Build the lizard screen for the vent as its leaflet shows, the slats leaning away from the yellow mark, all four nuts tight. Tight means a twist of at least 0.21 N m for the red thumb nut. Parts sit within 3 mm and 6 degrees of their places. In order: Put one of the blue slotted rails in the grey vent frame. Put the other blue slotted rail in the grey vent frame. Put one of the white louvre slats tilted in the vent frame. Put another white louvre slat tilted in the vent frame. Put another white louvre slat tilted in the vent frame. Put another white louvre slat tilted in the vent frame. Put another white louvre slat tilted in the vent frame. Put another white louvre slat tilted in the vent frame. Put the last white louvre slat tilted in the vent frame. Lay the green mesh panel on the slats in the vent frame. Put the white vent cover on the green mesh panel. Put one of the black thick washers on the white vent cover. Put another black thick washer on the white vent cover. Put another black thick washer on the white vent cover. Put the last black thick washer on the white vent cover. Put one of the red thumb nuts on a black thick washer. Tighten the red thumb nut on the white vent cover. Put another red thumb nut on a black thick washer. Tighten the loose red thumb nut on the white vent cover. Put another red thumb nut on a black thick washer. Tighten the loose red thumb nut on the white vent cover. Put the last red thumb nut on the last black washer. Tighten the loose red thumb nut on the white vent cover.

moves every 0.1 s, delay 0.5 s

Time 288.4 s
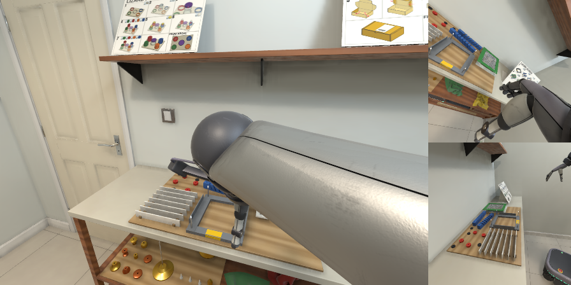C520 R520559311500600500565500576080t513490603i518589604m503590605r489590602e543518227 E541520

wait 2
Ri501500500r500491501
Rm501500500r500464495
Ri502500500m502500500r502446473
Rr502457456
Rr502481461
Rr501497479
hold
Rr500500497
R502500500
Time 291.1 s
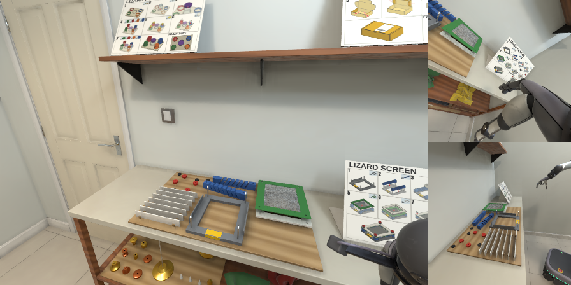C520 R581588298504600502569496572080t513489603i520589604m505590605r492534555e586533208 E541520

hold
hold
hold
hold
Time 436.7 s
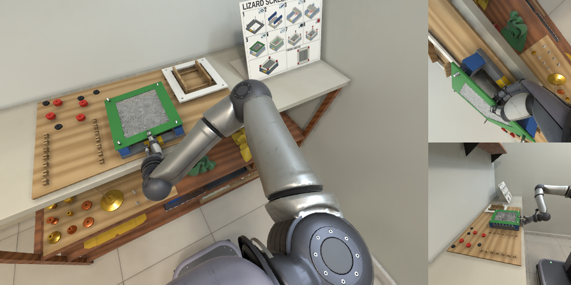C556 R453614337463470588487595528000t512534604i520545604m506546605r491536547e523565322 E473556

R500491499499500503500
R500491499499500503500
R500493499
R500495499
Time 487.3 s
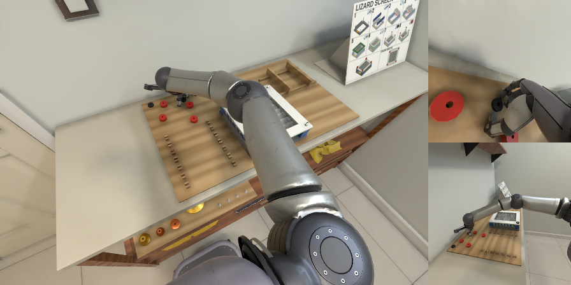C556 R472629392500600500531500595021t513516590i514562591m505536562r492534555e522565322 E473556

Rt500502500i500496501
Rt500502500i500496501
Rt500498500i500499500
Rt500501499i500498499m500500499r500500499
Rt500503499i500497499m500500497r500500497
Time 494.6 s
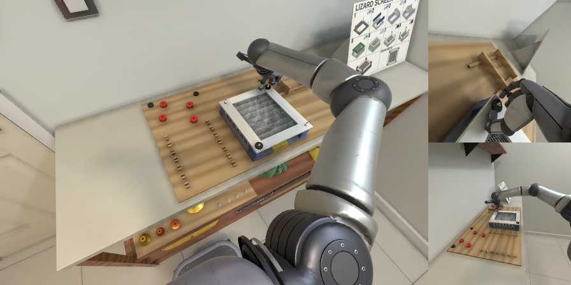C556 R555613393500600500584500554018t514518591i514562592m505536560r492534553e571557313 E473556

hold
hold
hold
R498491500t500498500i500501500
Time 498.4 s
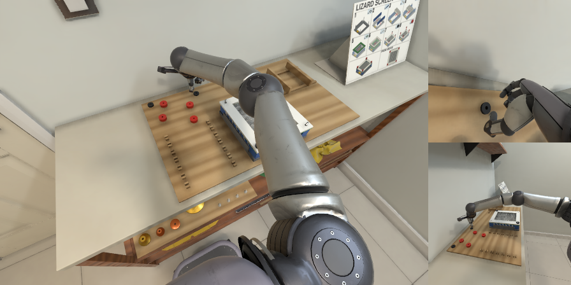C556 R485619401500600500532500595020t514516591i514563592m505536562r492534555e528562322 E473556

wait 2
R500507499
R500517500
R500524500
R500524500
R500520499
R500515498
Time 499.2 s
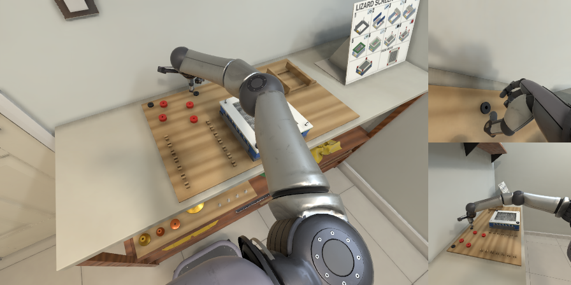C556 R485619401500600500532500595020t514516591i514563592m505536562r492534555e528562322 E473556

hold
hold
R499501499
hold
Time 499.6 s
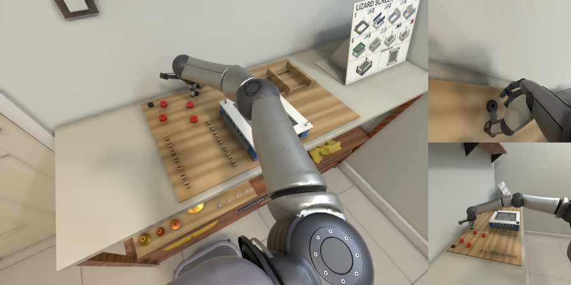C556 R485627401500600500532500595020t514516591i514563592m505536562r492534555e527566322 E473556

Ri499500500
hold
Rt500504500i500496500
Rt501505500
Ri501495501
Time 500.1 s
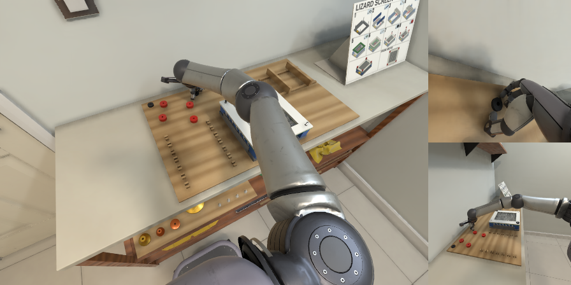C556 R485629401500600500532500595020t514516591i514563592m505536562r492534555e526567323 E473556

Ri500496501
Rt500502500i500496501
Ri501495500
Rt500502500i501495500
Rt500503500i500497500
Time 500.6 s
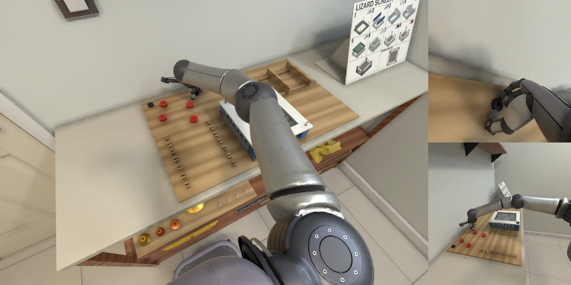C556 R485629401500600500532500595015t514520591i514560591m505536562r492534555e526567323 E473556

Rt500501499i500499499
Rt500503498i500497498m500500498r500500498
Rm500500497
R500497499i501496499r500500497
R500494498t500503499m500500497
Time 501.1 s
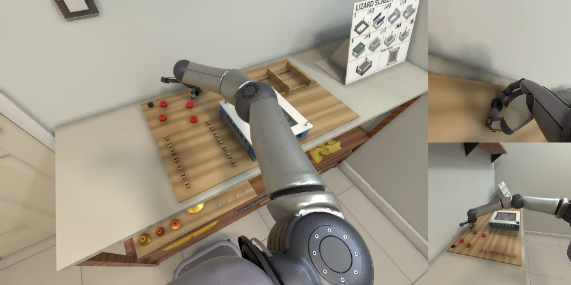C556 R485629401500600500532500595010t514522591i515554591m505536562r492534555e526567323 E473556

R500487499
R500479498m500500497r500500498e507492500
R501466497
R504454496
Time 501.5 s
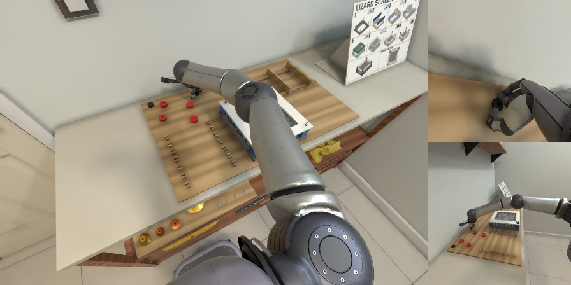C556 R485629401500600500532500595009t514523590i515554591m505536560r492534554e526567322 E473556

R506444496m500501498r500501498
R509442494
R518449488
R530459480500501500500e545476495
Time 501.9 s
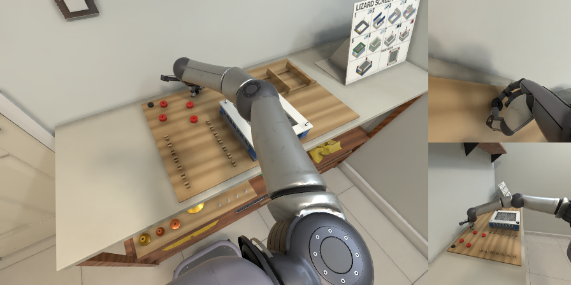C556 R485625401500600500532500595009t514524590i515554591m505536557r492534551e528565323 E473556

R542474473r500501499
R551486469500502500500
R555494466
R556498465500502500500
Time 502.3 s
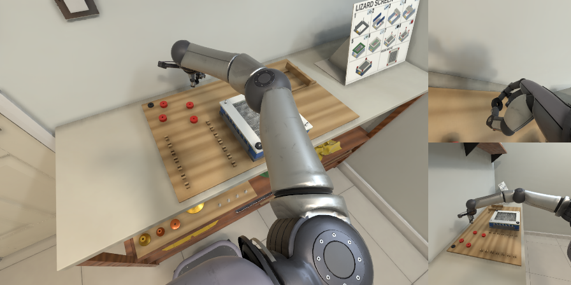C556 R487609400500600500532500595009t514524590i515554591m505537555r492535549e533556322 E473556

R556499464499502500500e564504477
R557500464499502500500e562510474
R557500464499502500500e560515470
R557500465e557520467
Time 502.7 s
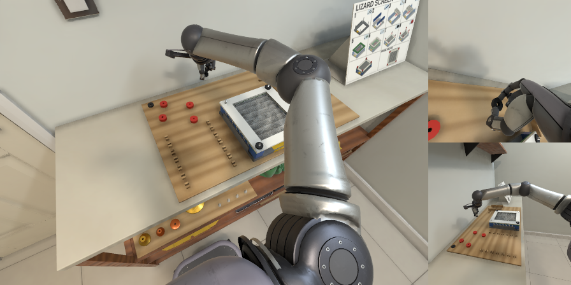C556 R500601392500600500533500594009t514524590i515554591m505537554r492536548e553550319 E473556

R556500465500502500500
R556500465500502500500
R556500465
R556500465499502499500
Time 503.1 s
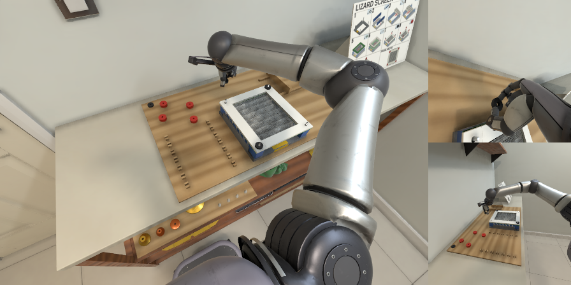C556 R518601382500600500535500594009t514524590i515554591m505537554r492536548e573552311 E473556

R556499465499502499500
R556499466499502499500
R556500466499502500500
R556500466499502500500
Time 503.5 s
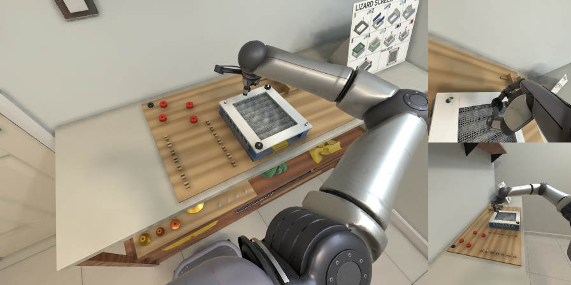C556 R534601372499600501536500593009t514524590i515554591m505537554r492536548e586558302 E473556

R556501466500502500500
R553503468500502499500
R544511473500502499500t501502499
R531518480
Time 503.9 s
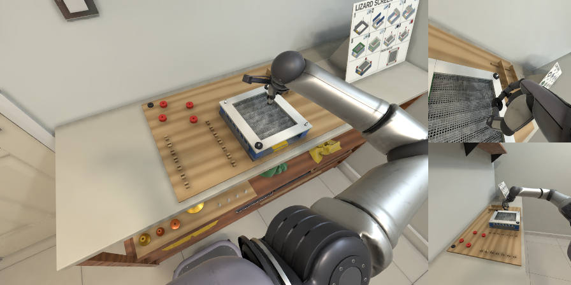C556 R552601362500600501538500592009t514524590i515554591m505537554r492536548e598571288 E473556

R519520488
R510517493
R505511497
hold
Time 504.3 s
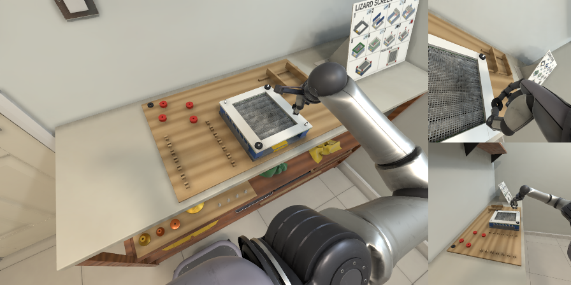C556 R570601351499600501540500592009t514524590i515554591m505537554r492536548e602585272 E473556

hold
hold
hold
hold
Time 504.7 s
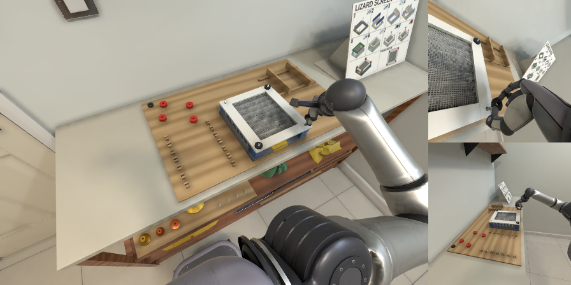C556 R579607346500600500541500591010t515523590i515554591m505537554r492536548e602592262 E473556

hold
R498500500
R498500501
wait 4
R499503499
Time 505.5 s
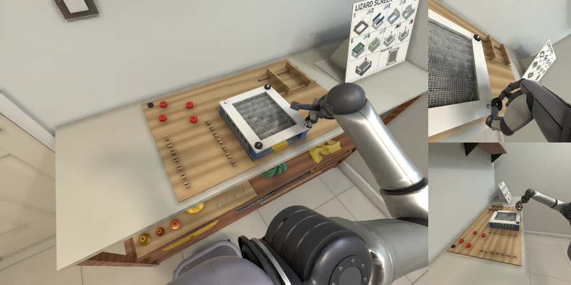C556 R579608346500600500541500591010t515523590i515554591m505537554r492536548e602592262 E473556

R499506499
R499508499
R498508499
hold
hold
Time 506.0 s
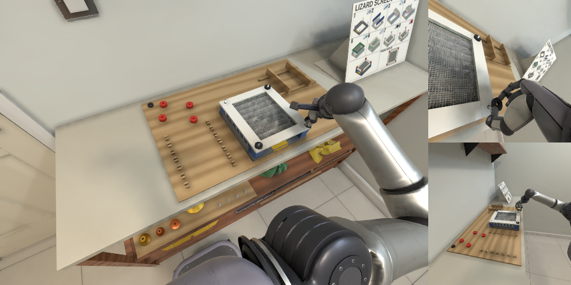C556 R579608346500600500541500591010t515523590i515554591m505537554r492536548e602592262 E473556

hold
R499500500
hold
hold
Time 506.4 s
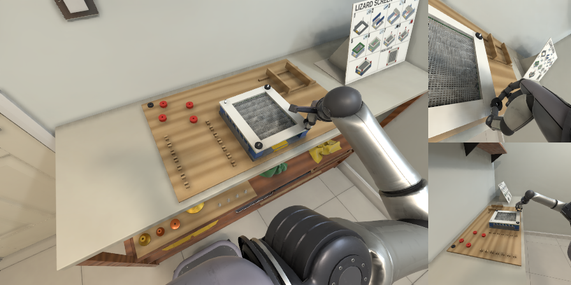C556 R579611346500600500541500591010t515523590i515554591m505537554r492536548e602592261 E473556

R500503500
R500507500
R500507500
Rt499502500i500495498
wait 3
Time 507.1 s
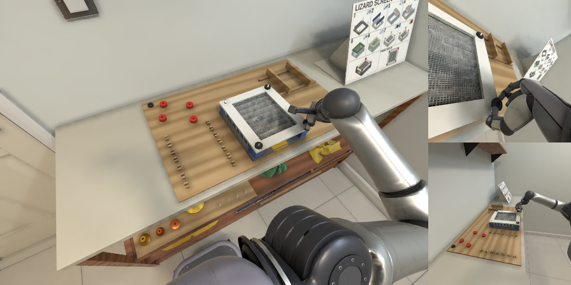C556 R579611346500600500541500591010t515523590i515554591m505537554r492536548e602592261 E473556

Rt500501499i500498499
Rt500500499i500501500
R499499500t500498500i500502500
Rt500497500i500503500
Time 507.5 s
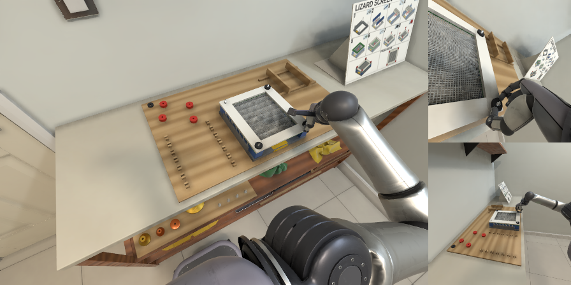C556 R579613346500600500541500591010t515523591i515554591m505537554r492536548e602593260 E473556

Rt500495501i500503500
Rt499496500i499505500m500500502r500499502
Rm500499504r500499504
Rm500500505r500499505
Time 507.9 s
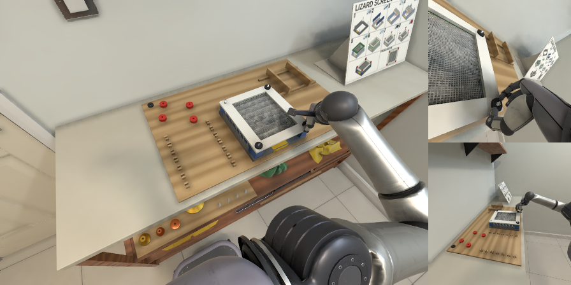C556 R579613346500600500541500591010t515523591i515554591m505537554r492536548e602593260 E473556

Rm500500505r500499504
R499498500m500500504r500499503
hold
hold
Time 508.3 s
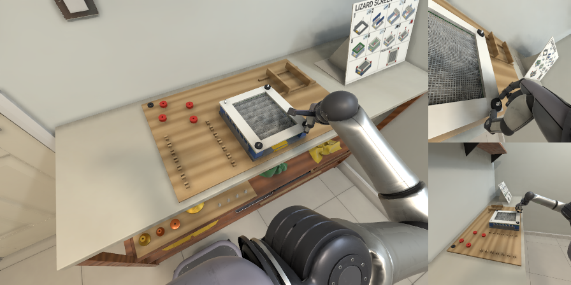C556 R579613346500600500541500591018t515518591i514559591m505537555r492535549e602593260 E473556

Rr500500501
hold
hold
R499489500t500499500i500502500
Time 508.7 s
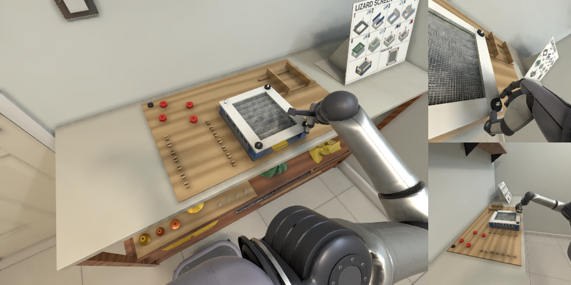C556 R579613346500600500541500591019t514517591i514561591m505537561r492534554e602593260 E473556

R499479500
R499468500
R498464500
R498471500
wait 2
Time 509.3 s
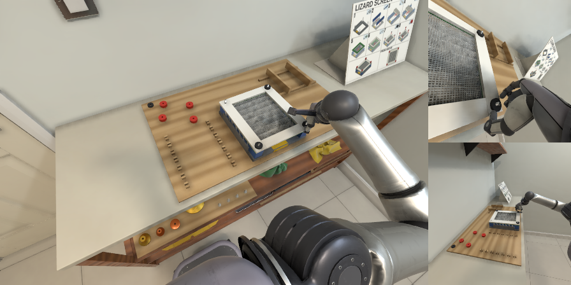C556 R579612346500600500541500591020t514517591i514562591m505537562r492534555e602592261 E473556

hold
hold
hold
B500495500
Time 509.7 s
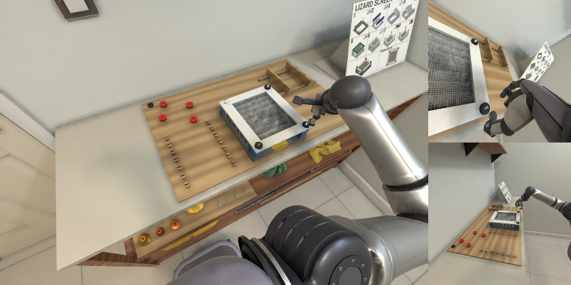C556 R579602346500600500541500591021t514516591i514563591m505537562r492534555e603590264 E473556

B500483500
B501468500
B502459500
B501461500
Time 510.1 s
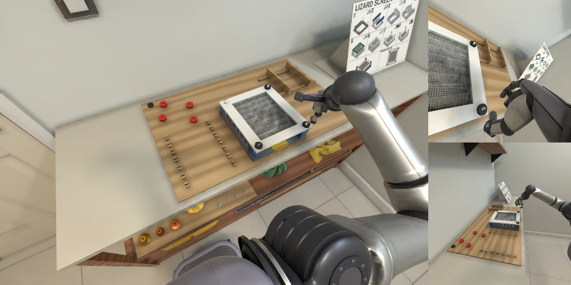C556 R579601346500600500541500591021t514516591i514563591m505537562r492534555e603590265 E473556

B501472500
hold
hold
R495497498
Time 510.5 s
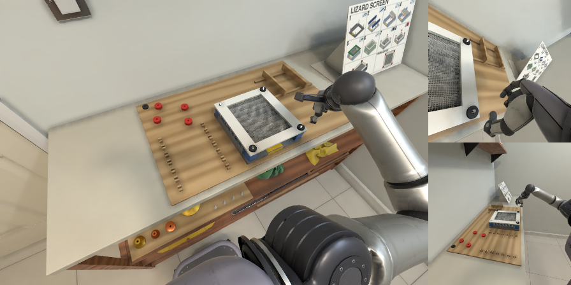C556 R580601346500600500541499591021t514516591i514563591m505537562r492534555e602590264 E473556

hold
hold
hold
hold
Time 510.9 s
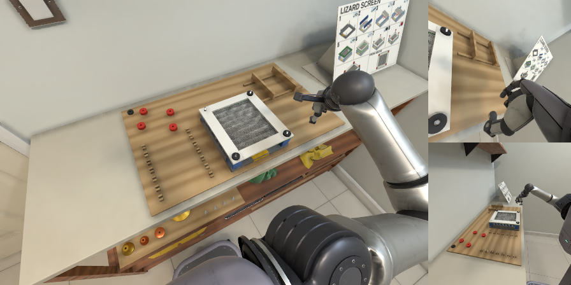C556 R578601346499600500541500591021t514516591i514563591m505537562r492534555e602589264 E473556

hold
hold
hold
B500498500
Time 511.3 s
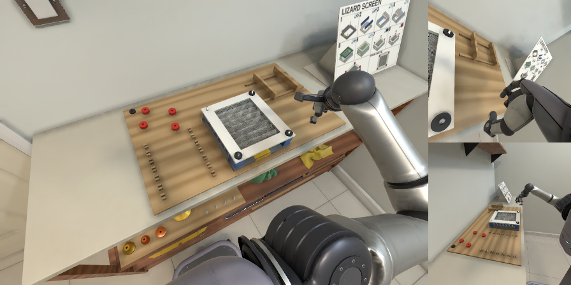C556 R579601346500600500541500591021t514516591i514563591m505537562r492534555e603590264 E473556

B500488500
B500475500
B500467500
B500470500
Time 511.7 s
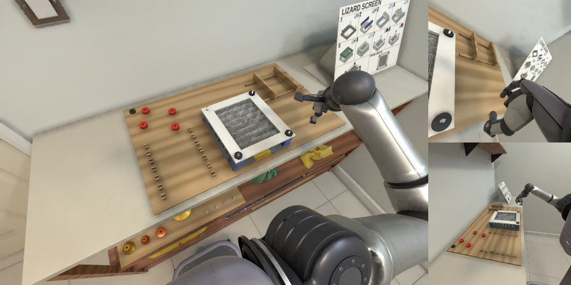C556 R579601346500600500541500591021t514516591i514563591m505537562r492534555e603590265 E473556

B500483500
hold
hold
hold
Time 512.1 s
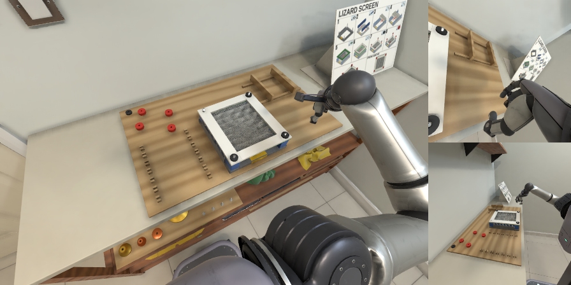C556 R579601346500600500541500591021t514516591i514563591m505537562r492534555e603590265 E473556

hold
hold
hold
hold
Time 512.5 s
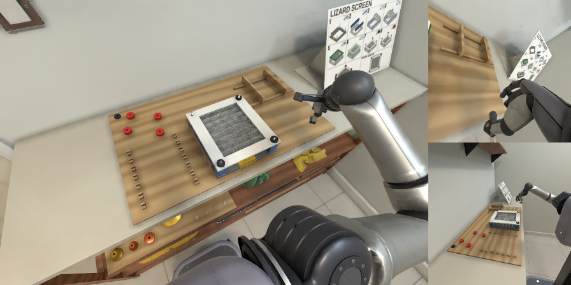C556 R578601346500600500541500591021t514516591i514563591m505537562r492534555e602590264 E473556

hold
hold
hold
B497507500
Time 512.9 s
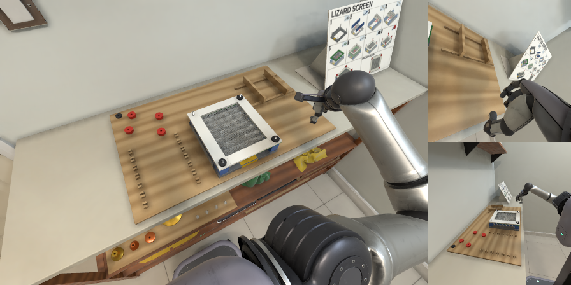C556 R579601346500600500541500591021t514516591i514563591m505537562r492534555e602590264 E473556

B492521500
B486536500
B482546500
B480551500
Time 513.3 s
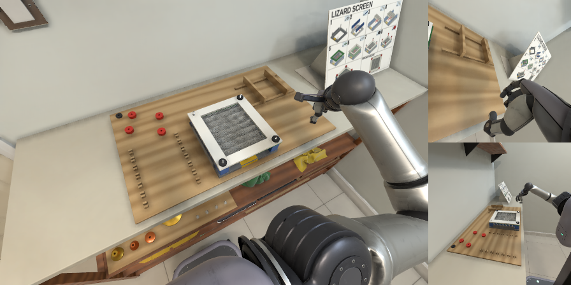C556 R579601346500600500541500591021t514516591i514563591m505537562r492534555e603590265 E473556

B481550500
B484542500
B489530500
B494515500
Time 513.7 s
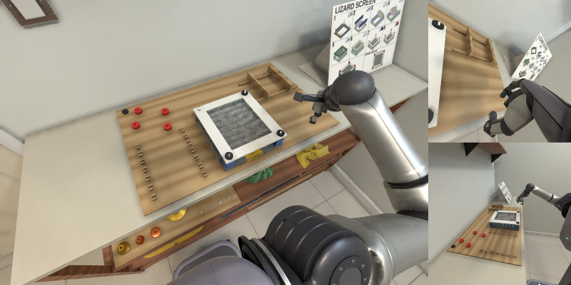C556 R578601346500600500541500591021t514516591i514563591m505537562r492534555e603589264 E473556

hold
hold
hold
hold
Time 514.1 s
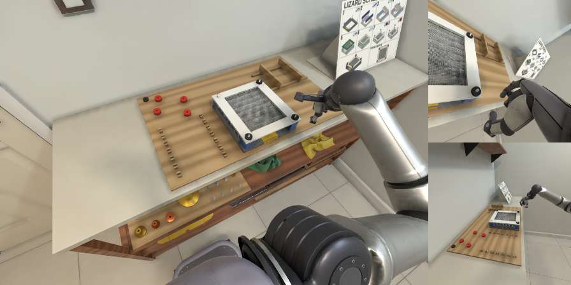C556 R579600346500600501541499591021t514516591i514563591m505537562r492534555e605590267 E473556

hold
hold
hold
hold
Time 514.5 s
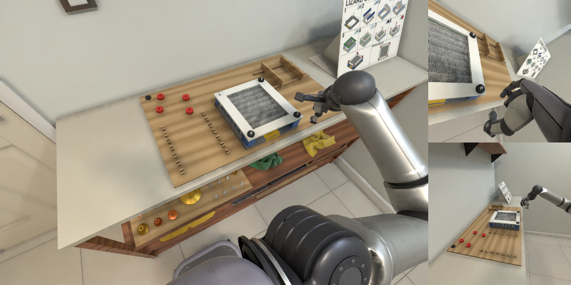C556 R579601346500600500541500591021t514516591i514563591m505537562r492534555e602590264 E473556

B502494500
B505482500
B509468500
B512455500
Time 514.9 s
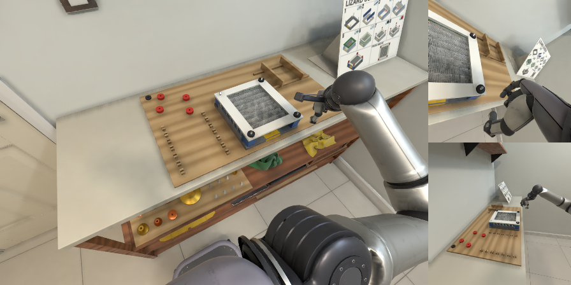C556 R579601346500600500541500591021t514516591i514563591m505537562r492534555e603590265 E473556

B515446499
B516442499
B516443500
B514448500
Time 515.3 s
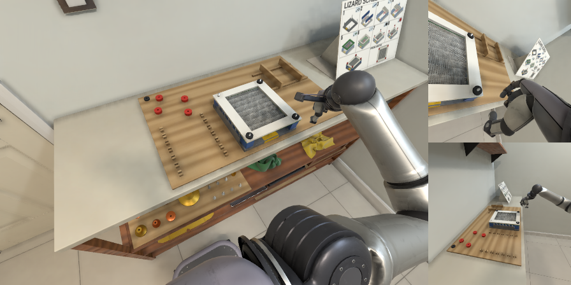C556 R580600346500600501541499591021t514516591i514563591m505537562r492534555e603590265 E473556

B512457500
B509469500
B505483500
hold
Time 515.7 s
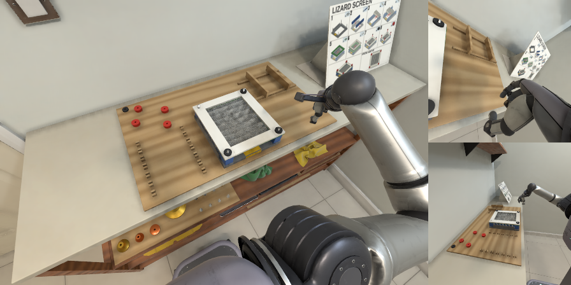C556 R579601346500600500541500591021t514516591i514563591m505537562r492534555e600590262 E473556

hold
hold
hold
hold
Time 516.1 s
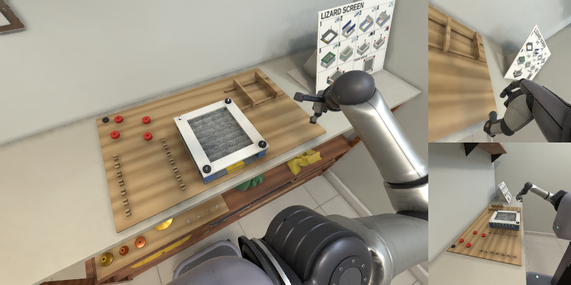C556 R578601346500600500541500591021t514516591i514563591m505537562r492534555e601589263 E473556

hold
hold
hold
B498505500
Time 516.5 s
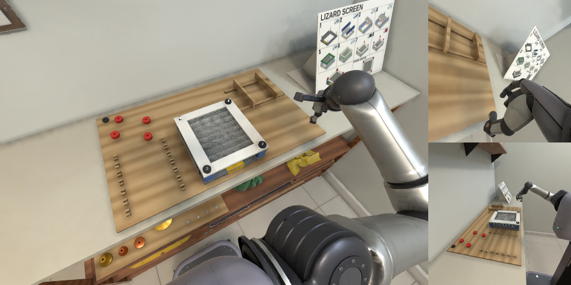C556 R579601346500600500541500591021t514516591i514563591m505537562r492534555e603590265 E473556

B494516500
B488531500
B484543500
B481550500
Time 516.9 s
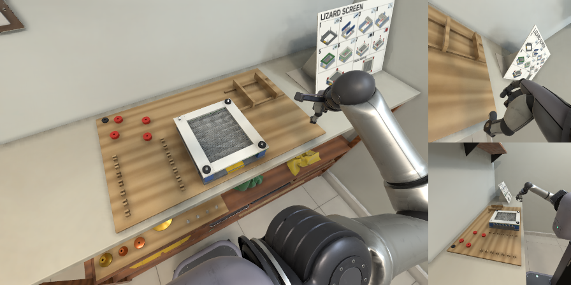C556 R579601346500600500541500591021t514516591i514563591m505537562r492534555e603590265 E473556

B481551500
B483545500
B487534500
B493519500
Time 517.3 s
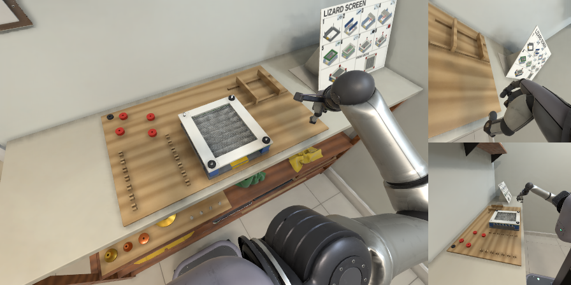C556 R578601346500600500541500591021t514516591i514563591m505537562r492534555e602589264 E473556

hold
hold
hold
hold
